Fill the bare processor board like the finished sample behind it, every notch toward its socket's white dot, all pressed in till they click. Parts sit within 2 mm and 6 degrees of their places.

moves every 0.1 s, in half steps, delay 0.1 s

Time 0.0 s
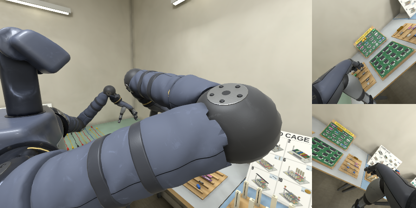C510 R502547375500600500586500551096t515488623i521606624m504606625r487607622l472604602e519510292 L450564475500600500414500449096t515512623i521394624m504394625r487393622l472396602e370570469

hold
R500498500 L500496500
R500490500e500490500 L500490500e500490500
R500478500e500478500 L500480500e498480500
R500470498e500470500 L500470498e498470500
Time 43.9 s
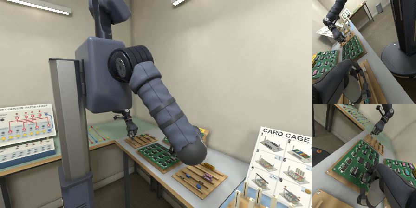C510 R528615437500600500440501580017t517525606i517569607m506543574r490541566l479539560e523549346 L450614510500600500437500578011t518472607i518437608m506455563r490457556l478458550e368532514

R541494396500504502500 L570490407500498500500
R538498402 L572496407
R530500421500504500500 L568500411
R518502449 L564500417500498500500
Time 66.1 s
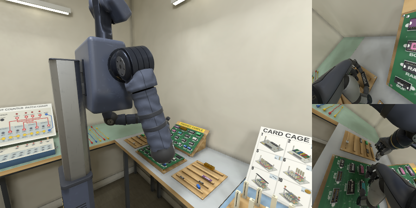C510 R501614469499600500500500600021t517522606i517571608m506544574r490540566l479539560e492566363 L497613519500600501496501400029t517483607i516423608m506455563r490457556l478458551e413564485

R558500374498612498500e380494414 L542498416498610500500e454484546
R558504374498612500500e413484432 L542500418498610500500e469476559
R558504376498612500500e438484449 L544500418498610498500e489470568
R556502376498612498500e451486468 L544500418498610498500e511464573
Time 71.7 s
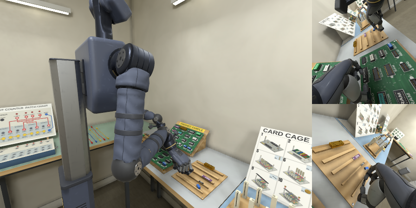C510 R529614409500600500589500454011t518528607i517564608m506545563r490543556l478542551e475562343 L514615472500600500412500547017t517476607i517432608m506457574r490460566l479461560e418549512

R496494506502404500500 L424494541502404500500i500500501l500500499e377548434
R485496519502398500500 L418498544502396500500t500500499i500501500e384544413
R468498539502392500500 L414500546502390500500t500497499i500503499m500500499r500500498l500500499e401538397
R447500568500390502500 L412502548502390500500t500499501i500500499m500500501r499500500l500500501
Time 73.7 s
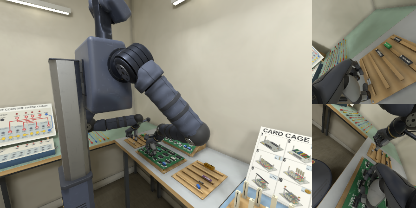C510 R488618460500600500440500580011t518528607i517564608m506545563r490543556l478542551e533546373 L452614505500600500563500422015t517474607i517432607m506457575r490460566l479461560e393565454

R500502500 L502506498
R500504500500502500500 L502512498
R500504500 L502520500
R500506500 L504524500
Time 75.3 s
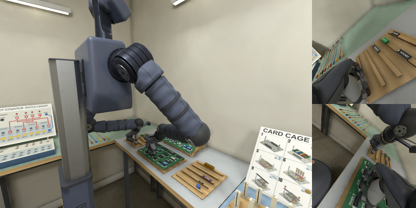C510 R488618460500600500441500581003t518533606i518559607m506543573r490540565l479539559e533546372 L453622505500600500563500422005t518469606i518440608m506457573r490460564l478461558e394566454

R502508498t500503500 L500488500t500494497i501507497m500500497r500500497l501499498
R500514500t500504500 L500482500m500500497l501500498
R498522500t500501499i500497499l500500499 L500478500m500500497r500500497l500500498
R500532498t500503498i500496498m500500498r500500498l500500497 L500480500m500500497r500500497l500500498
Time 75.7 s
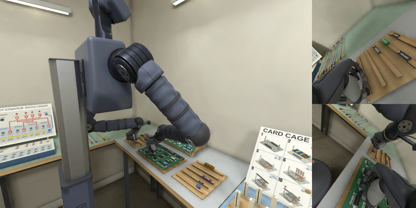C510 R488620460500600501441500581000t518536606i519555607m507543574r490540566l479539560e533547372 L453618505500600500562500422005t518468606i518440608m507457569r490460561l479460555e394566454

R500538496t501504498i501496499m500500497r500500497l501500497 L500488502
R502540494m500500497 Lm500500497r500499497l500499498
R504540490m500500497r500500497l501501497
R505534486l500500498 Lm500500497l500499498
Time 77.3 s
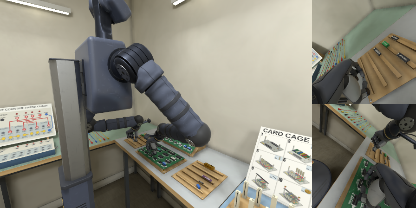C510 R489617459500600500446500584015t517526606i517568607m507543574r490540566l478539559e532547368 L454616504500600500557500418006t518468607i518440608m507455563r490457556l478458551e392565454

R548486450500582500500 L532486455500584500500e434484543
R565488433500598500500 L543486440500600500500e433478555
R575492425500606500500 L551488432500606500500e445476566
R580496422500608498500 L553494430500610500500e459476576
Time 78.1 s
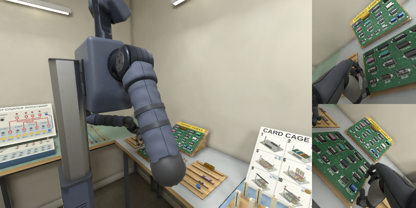C510 R519614430499600501577500563020t517522606i517572608m507543574r490540566l478539560e497556333 L474613478499600501423500436006t518468607i518440608m507455563r490457556l478458551e378557486

R580502422498608500500 L555500430498610498500e559478603
R580504422498608500500 L557500433498610498500
R578502423498608500500 L557500435498608500500
R573502427498606500500e475530571 L553498436498608500500t499495498i501508496
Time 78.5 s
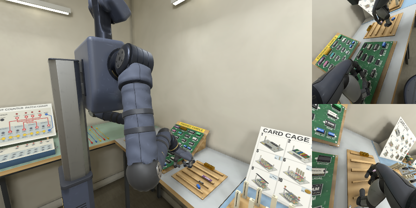C510 R537614413500600501599500486020t517522606i517572608m507543574r490540566l478539560e484561341 L486613462500600501401499515006t518468607i518440608m507455563r490457556l478458551e396552507

R565502435498600500500e495526576 L549498444496602500500
R548502454498580500500e501518568 L538504462496580500500
R527504473498554500500 L523512477498554500500
R511504488498526500500 L511518488498526500500
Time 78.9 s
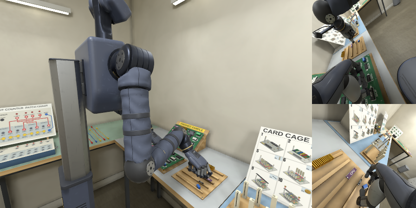C510 R549614400500600501569500428020t517522606i517572608m507543574r490540566l478539560e483565354 L495614452500600501432499574006t517469607i518440608m507455563r490457556l478458551e420544517

R500504498 L502518496498508500500
R498502500500502500500 L500514500
L502508500
hold
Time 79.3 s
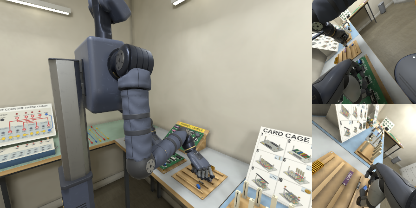C510 R550615399500600500563500423020t517522606i517572608m507543574r490540566l478539560e483566356 L495618451500600500438500579006t517469607i518440608m507455563r490457556l478458551e422544516

hold
hold
hold
R500506502500502500500 L500502498
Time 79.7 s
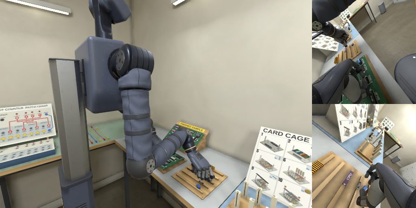C510 R550615399500600500563500423020t517522606i517572608m507543574r490540566l478539560e483566356 L495618451500600500438500579006t517469607i518440608m507455563r490457556l478458551e422544516

R500512504500504500500 L500504496
R500520504500506500500 L500504498
R500526502 L498506500
R500524502500502500500 L498508500
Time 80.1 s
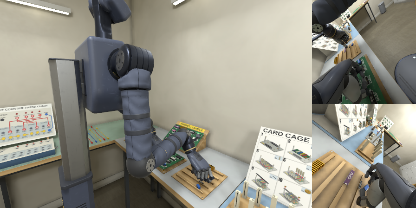C510 R550618400500600500561500421020t517522606i517572608m507543574r490540566l478539560e483566358 L495618450500600500438500578006t517468607i518440608m507455563r490457556l478458551e422545516

R502520500t500504500i500496500 L498508498t500496498i501506497
R502514500t500505500i500495500 Lt500499500i500502499
R500508500i500495500 L498506500t500501500i500499500
R500504500i500495500 L498500500t500503500i500498500
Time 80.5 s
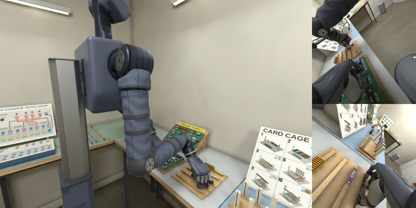C510 R550622400500600500560500420015t517526606i517568608m507543574r490540566l478539560e483566359 L495618450500600500438500578006t516468607i518440608m507455563r490457556l478458551e422545516

Ri500495500 L500494500t501499499i500501499m500502511r500503510l501503508
Rt500502500i500495500 L500490500t501495499i500504499m500502510r500503509
Rt500501500i500499500 L500492504t501493498i501506498m500501505r500501505l500501504
Rt500501499i500499499 Lt500498500i500502500m500499504r500500503l500500503
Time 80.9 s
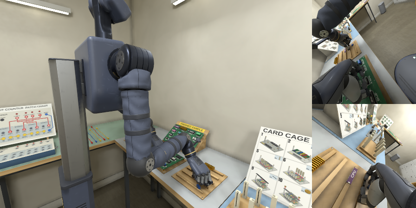C510 R550622400500600500560500420011t517527607i518564608m507543574r490540566l478539560e483566359 L495617450500600500438500578003t517467606i518441607m507457572r490460564l479461558e422544517

Rt501502498i501497498m500500498r500500498l501500498 L500500504t500498501i500504501
R500500500m500500497r500500497 L500502502
R500494500t501503499i501495499m500500497l501500497 L500504502t500498501i500504501
R500486500t500504499m500500497r500500497 L500508502t500497500i500504500
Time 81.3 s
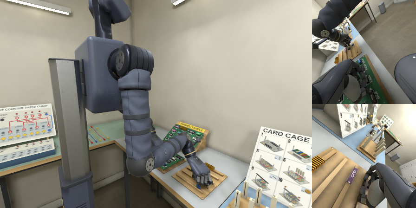C510 R550622400500600500560500420011t518528606i518564607m507543572r490540564l479539558e482566359 L495617451500600500438500578000t517464606i519445608m507456574r490460566l479461560e422544517

R500480500i500494498m500500497r500500497l500500498 L500514500t500497500
R500478500t499505498i501492497m500500497l500500498 L498524500t500496500i500502500
R500480500t499506498m500500497r500500497l500501498 L496536502t500496500
R502488500 L494544504
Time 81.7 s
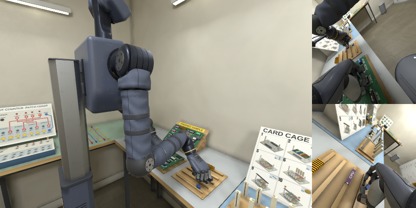C510 R550618400500600500560500420011t518528607i518564608m507543568r490540561l479539555e482566358 L496618451501600499438501578000t517461605i520450606m507456575r490460566l479461560e422545516

Rt500506497m500500497r500501497l501501498 L492548506t500498502
hold
R504502502m500500497l500501498 L490544508t500507503i498491503
Rm500501498r499501498 L490530508t501508504
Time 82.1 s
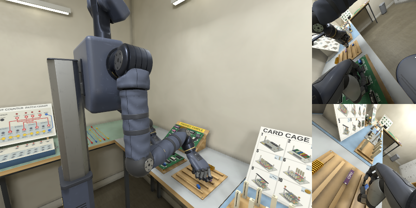C510 R550617400500600500560500420011t518528607i518564608m507543565r491541558l479540553e482566358 L496619450502600499438502578000t517460603i520449604m507456575r490460566l479461560e423545516

L492512508t501509505
L492494506t501511507i498493505
Rm500501499r500501499l500501499 L496478504t501509505i499495504
L498480500t500504503
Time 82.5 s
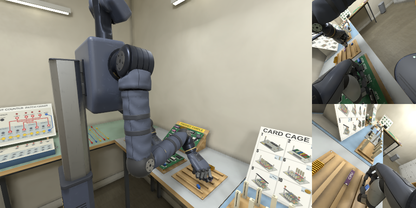C510 R550617400500600500560500420011t518528607i518564608m507544564r490542557l478541552e482566358 L495618451499600500438500579005t518468607i518440607m507456575r490460566l479461560e422544517

Lt500498499i500499500
Lt499496498i500501499
hold
R500500502 L500500502t499503499i499496500
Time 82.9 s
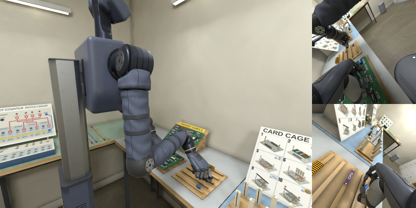C510 R550617400500600500560500420011t518528607i518564608m507545563r490542556l478542551e482566358 L495616451500600500438500578005t518468607i518439608m507456575r490460566l479461560e422544517

R494498506500490500500 L498498506500490500500t499512500i498487500
R485494515500474500500e501496474 L497496516500474500500t498515501i498484500
R464488534500444500500e500490450 L490494536500444500500t498512501
R443484555500416500500e499484434 L485490559502416500500t499506500
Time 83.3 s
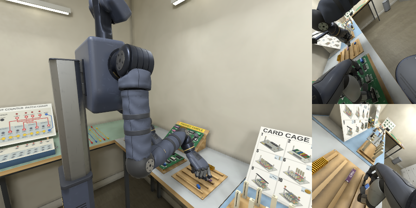C510 R548616403500600500572500430011t518528607i518564608m507545563r490542556l478542551e482565352 L495615454500600499427500568023t516479607i516426608m507456575r490460566l479461560e413546516

R423486573500400500500e507480432 L482490579502400498500
R412490584502394500500e521478441 L482494591502392498500
R410496590502392500500e536480454 L482498597500390500500
R410500590502392502500e549482470 L484500597500390500500
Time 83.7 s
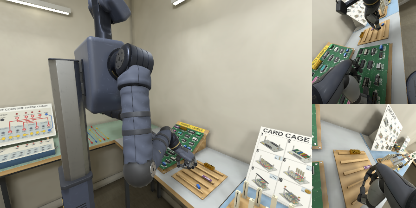C510 R530613420500600500600500500011t518528607i518564608m507545563r490542556l478542551e487561340 L491614472500600499400500498028t516483607i516423608m507456575r490460566l479461560e392554502

R412502590500392502500e561484489 L482502597502390500500
R412500590502390500500e572488507 L482500597504390500500
R412500590502390502500e581490528 L480502597502390502500
R412500590502392502500e588490552 L480502597502390502500
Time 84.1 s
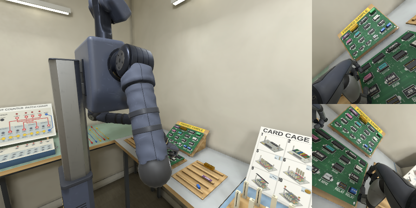C510 R510613439501600499567500574011t518528607i518564608m507545563r490542556l478542551e502558342 L487614494501600499434500425028t516483607i516423608m507456575r490460566l479461560e391561485

R414500592502392502500 L482502597502390502500
R416500590500390502500 L484502593500390502500e584522458
R420500586502392502500 L484502587500392502500e592510492
R428500579502398502500 L486500581502398502500e596502504
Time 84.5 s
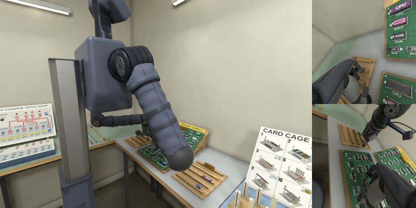C510 R490613459501600499490501599011t518528607i518564608m507545563r490542556l478542551e521555363 L482614515501600499512499401028t516483607i516423608m507456575r490460566l479461560e407566477

R449504560500420502500 L489500558500420502500e582498502
R470510537500448502500 L495502532500446502500
R487516515502474502500 L497502512502472500500
R496518504 L500502500
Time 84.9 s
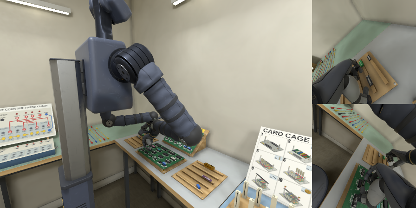C510 R480615469500600500441501581011t518528607i518564608m507545563r490542556l478542551e529549382 L480615526500600500561500421028t516483607i516423608m507456575r490460566l479461560e420565477

R500514500
R500508502500500500500
L500502502
hold
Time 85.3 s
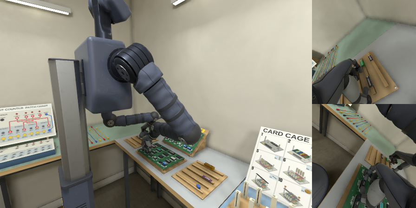C510 R480618469500600500440500580011t518528607i518564608m507545563r490542556l478542551e528550382 L480615526500600500562500422028t516483607i516423608m507456575r490460566l479461560e420565477

hold
hold
R500502500500498500500 L500504498
R500504500500496500500 L502512500
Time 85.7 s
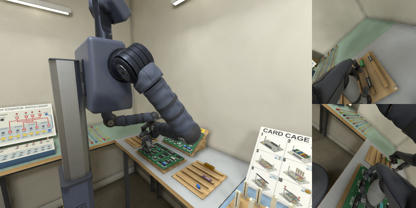C510 R480618470500600500440500580011t518528607i518564608m507545563r490542556l478542551e529549382 L480615526500600500562500422028t516483607i516423608m507456575r490460566l479461560e420565477

R500506500500496500500 L502520500
R500506500 L502524500
R500506498 L502526498
R500506498t499505497i501494497 L502522500t501495500i500504500
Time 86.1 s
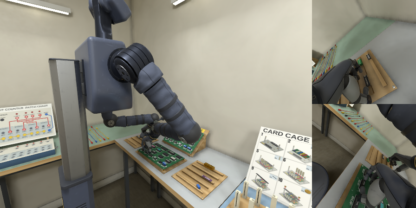C510 R480619470500600500438500579011t518528607i518564608m507545563r490542556l478542551e529549383 L480620526500600500562500422028t516483607i516423608m507456575r490460566l479461560e421565476

Rt499502499i500498499 L500514500i501505500
R500502500t500499500i500501500 L500508500t501495500i501505500
R500496500t500497500i500502500 Li501505500
R500492500t500502499i500499499m499499511r500498510l501497509 L500502500i500505500
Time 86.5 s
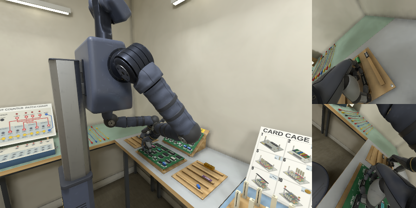C510 R480619470500600500438500579012t517528607i518564608m507545563r490542556l478542551e529549383 L481622526500600500562500422021t516478607i517428607m507456575r490460566l479461560e421565476

R502492500t500505498i500496498m500499510r500498509l501497508 Li500505500
R502494498t500508497i501493497m500499505r500499505l501499504 Lt500502499i500501500
R502496498t500504500i500496500m500500504r500500503l500500502 Lt500500499i500502499m500500499l500500499
R502500500t500502501i500497501 Lt500497499i500503499m500500497r500500497l500500498
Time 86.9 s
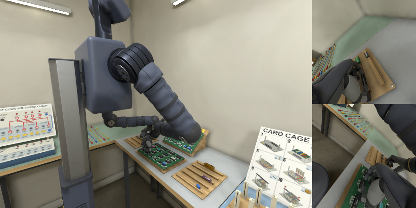C510 R480618469500600500438500579004t517532605i518560606m507543571r490540564l479540558e529549382 L481622526500600500562500422020t517479606i517431607m507456575r490460566l479461560e421565476

R502502500i500497502 L500498500t500497499l501500497
R502504498t500502501 L500494500t500497499i500504499m500500497r500500497
R502508498t500503500 L500486500t500497499i501506499m500500497r500500497l501499497
R500514500t500502500 L498480500t500496499i501507498m500500497r500500497
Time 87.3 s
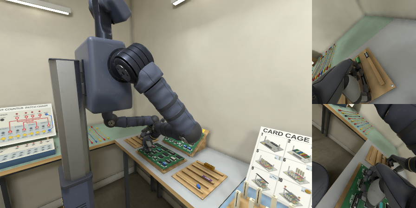C510 R481619469500600500438500579001t517534607i518557608m506543574r490540566l479539559e529549382 L481621526500600500562500421019t517477606i517431608m507456571r490460563l479461557e421565476

R500522500t500501499i500497499m500500499 L498478500t500495499i501508498m500500497l500500498
R500534498t501503498i501496499m500500497r500500497l500500498 L500478500t500494498i501508497m500500497r500500497l500500498
R502538496t501505498i501496499l501500497 L502486502
R502542494m500500497r500500497 Lm500500497r500499497l500499498
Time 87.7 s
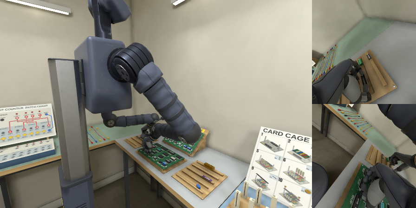C510 R481620470499600502438498579000t518536603i520553604m506543572r490540564l479539558e528549383 L480616525501600501562500421019t517477607i517432608m507456567r490460559l479461554e421565476

R504540490m500500497r500500497l501501497
R505534486t500501503l500500498 L502502502m500500497l500499498
R505520486t500499503i499502504m500500499r500500499l500500499
R505504488t500495504i498507505m500500502r500500502l500500502 Lm500499498r499499499l500499499
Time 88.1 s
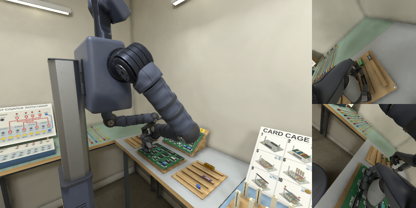C510 R480621471499600502439498579000t518540601i520552602m506543569r490540561l479540555e528549383 L480616526500600500562500422019t517477607i517432608m507456564r491459557l478459552e421565476

R505490488t500492504i498509505m500500505l500499503
R502478492t500493504i498509505
R500480498m500500502r500500502l500500502 Lr500498499l500499499
Rt500499501i500502501m500500501r500500502l500500502
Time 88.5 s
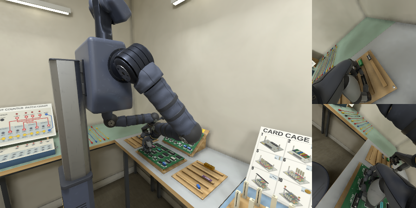C510 R481617469500600500438500579004t518533606i518561608m506543574r490540563l479539558e530549382 L481617526500600500562500422019t517477607i517432608m507455563r490458556l478459551e421565476

Rr500500502
Ri500500499r500500502
R502500500t499496499i499503499 L500500498500502500500
R506498494t498488500i498512500 L502498494500512500500
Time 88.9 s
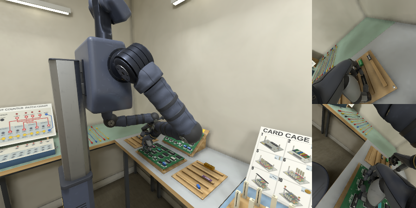C510 R481617469500600500438500579006t518532607i518562608m506543574r490540566l479539560e530549382 L481617526500600500562500421019t517477607i517432608m507455563r490457556l478458551e421565476

R517496487t497483504i497519505 L507496486500526500500
R539490468t497483506i498516505 L515490469500554500500e453500512
R564486449 L526484449500584500500e431498521
R585488432 L533486429500600500500e425494527
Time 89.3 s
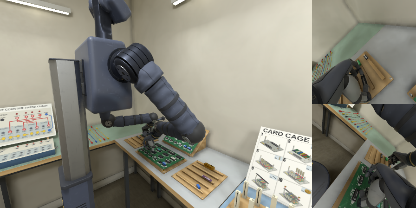C510 R488615464500600500438500579032t515514611i515580612m506543574r490540566l479539560e535544374 L483615521500600500534500406019t517477607i517432608m507455563r490457556l478458551e411565478

R598492422t501499500 L538490420500606500500e432488537
R602496421t501500500 L540496418500608500500e444482548
R600500420 L542500418498610500500e457478556
R602500423 L542500418498610500500e475472565
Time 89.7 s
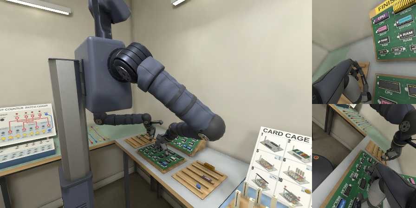C510 R509614447500600501438500579036t515512612i515582613m506543574r490540566l479539560e544533357 L492613503499600501455500411019t517477607i517432608m507455563r490457556l478458551e399562488

R602502421 L542498420498608498500e495468574
R602502421 L540500420498608498500e516464579
R600502420 L542500420498608500500
R600500420 L542498420498610500500
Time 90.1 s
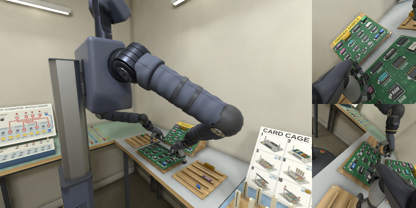C510 R532614429500600500439500579036t515512612i515582613m506543574r490540566l479539560e545524343 L501613485499600501404500474019t517477607i517432608m507455563r490457556l478458551e402555504

R600500422 L542498422498608500500
R591502428 L539500430498602500500
R581502438 L537500438496596500500
R560502453 L528502455496578500500
